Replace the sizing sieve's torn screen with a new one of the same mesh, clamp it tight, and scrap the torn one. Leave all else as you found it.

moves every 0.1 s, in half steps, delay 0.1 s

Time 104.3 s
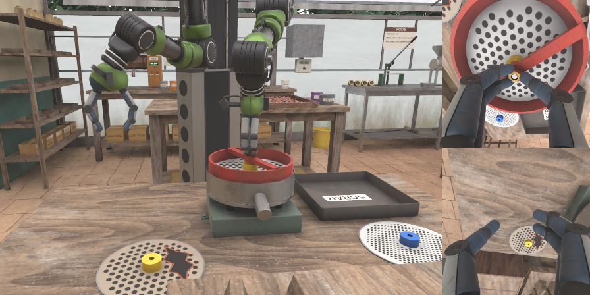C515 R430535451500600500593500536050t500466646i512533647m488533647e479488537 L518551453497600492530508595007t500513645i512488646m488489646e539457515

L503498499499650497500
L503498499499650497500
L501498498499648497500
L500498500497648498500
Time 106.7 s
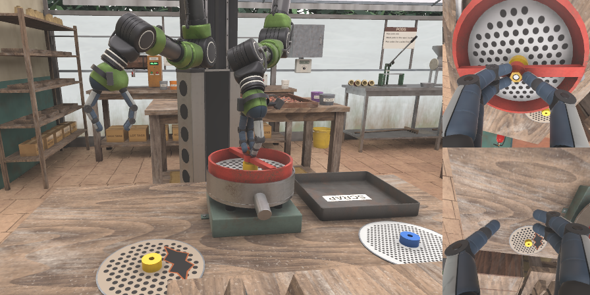C515 R430535451500600500593500536050t500466646i512533647m488533647e479488537 L518550452497600508541509409016t500518645i512485646m488485646e544480544

L503498502498354499500m500498500
L502496504498354499500i500498500m500498500
L501496506498356499500m500498500
L501496506499356497500t500501500
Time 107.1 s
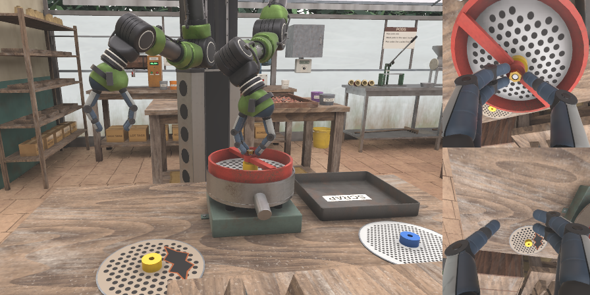C515 R430535451500600500593500536050t500466646i512533647m488533647e479488537 L519550452492600502596508472019t500519645i512482646m488482646e539474535

L501498506501356498500m500499500
L501496506500354500500
L501496506500354500500i500499500
L501496506500354500500
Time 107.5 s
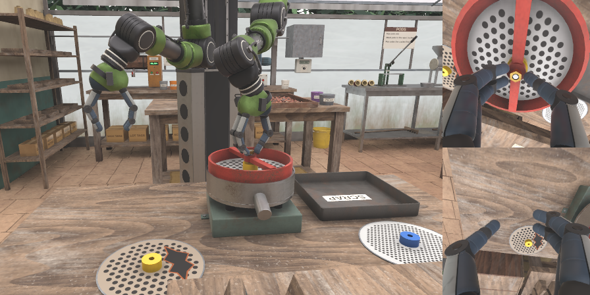C515 R430535451500600500593500536050t500466646i512533647m488533647e479488537 L518550452494600495584508554021t500520645i512481646m488481646e536464523

L498498506502356501500
L498498506502356501500
L498498506502356501500
L498496503500354500500
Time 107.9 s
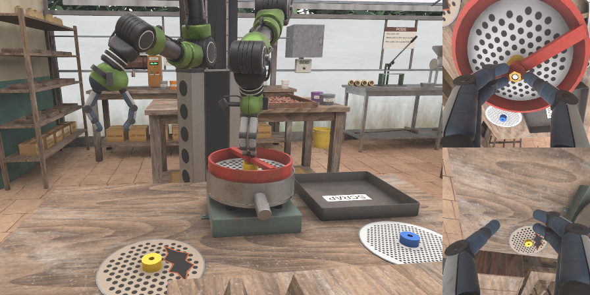C515 R430535451500600500593500536050t500466646i512533647m488533647e479488537 L518550452499600492514508599022t500520645i512481646m488481646e538457515

L498498503499354502500
L498498503499354502500
L498498503499356502500
L499498502499356502500
